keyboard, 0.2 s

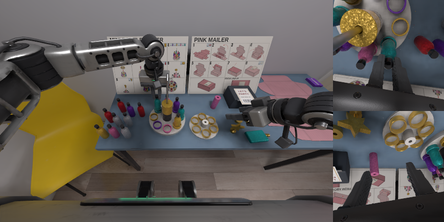R 267 342 251, -28 79 55, -89 0 -45, 61. L -44 363 362, 0 100 0, -100 0 5, 15. Base. Head 0 53. Camera 487, 0 80 61, 100 0 0

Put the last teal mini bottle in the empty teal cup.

L> f7 x6
